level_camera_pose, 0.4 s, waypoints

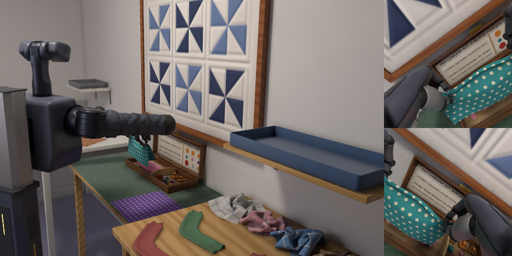R -241 527 1860, 20 93 29, 73 -34 59, 0, tips 15 39 123, 17 52 124, 6 45 63, -10 43 56, -22 42 51. L -341 526 2014, 35 93 7, -83 35 -45, 0, tips 15 -41 124, 16 -55 125, 6 -45 63, -10 -43 56, -22 -42 51. Base. Camera 705, 0 23 97, 100 -1 0
R440632715520593529573466559000t500500500i500500500m500500500r500500500l500500500 L415632754535593507417535455000t500500500i500500500m500500500r500500500l500500500 B500500500

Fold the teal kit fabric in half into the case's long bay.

R451633719526590534571458557000t501511496i502489495m500500501l501499500 L426633758541590510420542457000t501488495i502512495
